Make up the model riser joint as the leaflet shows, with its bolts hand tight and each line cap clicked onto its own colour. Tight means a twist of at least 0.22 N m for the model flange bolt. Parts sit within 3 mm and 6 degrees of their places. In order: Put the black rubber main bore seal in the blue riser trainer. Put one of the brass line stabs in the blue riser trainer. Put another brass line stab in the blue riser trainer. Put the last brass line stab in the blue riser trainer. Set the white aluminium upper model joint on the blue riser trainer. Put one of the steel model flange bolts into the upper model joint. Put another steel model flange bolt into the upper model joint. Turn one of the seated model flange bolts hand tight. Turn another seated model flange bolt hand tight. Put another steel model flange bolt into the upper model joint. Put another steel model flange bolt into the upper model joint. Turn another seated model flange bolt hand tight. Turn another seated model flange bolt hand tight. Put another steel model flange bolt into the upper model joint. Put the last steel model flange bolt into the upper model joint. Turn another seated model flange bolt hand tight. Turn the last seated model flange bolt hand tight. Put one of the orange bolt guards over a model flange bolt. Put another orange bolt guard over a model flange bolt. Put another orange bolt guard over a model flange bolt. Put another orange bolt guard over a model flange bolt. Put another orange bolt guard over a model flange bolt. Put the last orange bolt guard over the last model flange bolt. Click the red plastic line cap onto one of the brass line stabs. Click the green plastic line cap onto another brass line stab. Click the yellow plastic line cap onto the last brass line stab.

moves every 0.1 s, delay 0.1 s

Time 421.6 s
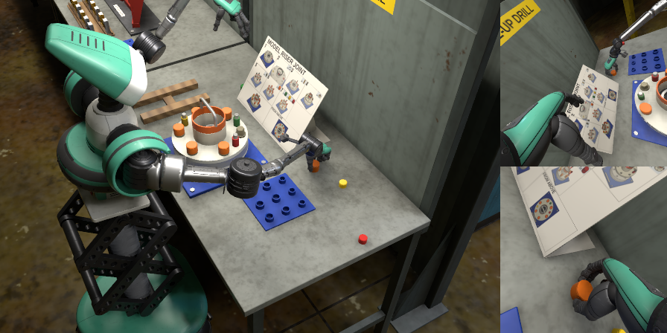C544 R559844604500600500544500590032t516524624i524569625m506572625r490540562l479539556e496777522 L483753687499600500407499536096t515512623i523394624m507394625r490460566l478461560e408765679

R491466502500501500500i499493498m500491497r500500497l500500498e502478487
R482454505500503500500t500515496l500500498
R470453508500505500500t500516496r500501497l500501498
R461460510500506500500t500518495i499492498
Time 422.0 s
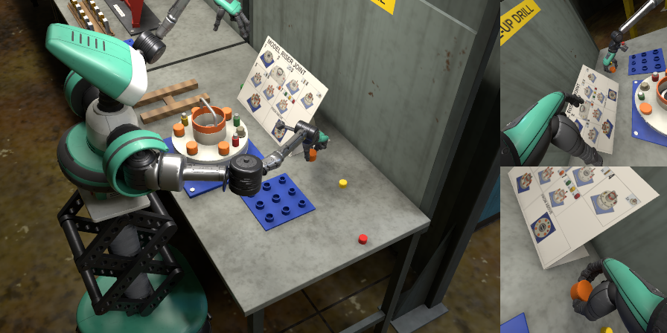C544 R554829606500600500547500588032t515523624i524569625m506571625r490540559l479539553e497769517 L483753687499600500407499536096t515512623i523394624m507394625r490460566l478461560e408765679

R454467512500506500500t501521494i499491498m500489497l500501499
R451472514500507500500t501522494r499501499l500501499e498478492
R448478514500508500500i498490498e498479497
R446481515500508500500r500501499l500501499e498482501
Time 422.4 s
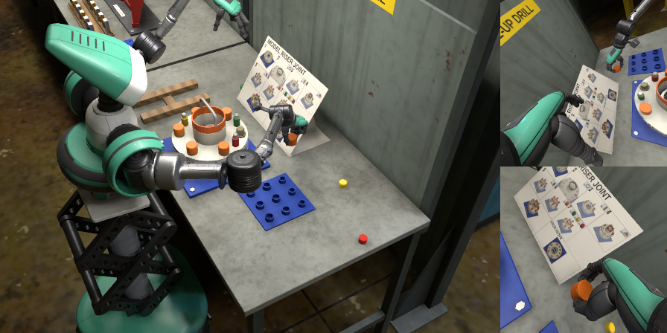C544 R534816611501600500556499583032t515524624i524569625m506572625r490541557l478541552e496759511 L483753687499600500407499536096t515512623i523394624m507394625r490460566l478461560e408765679

R446483515500508501500e499486508
R446483516500508501500t502520495i499491498r500502499e499485513
R445486515500508501500e499486517
R446487515500507500500e499488520
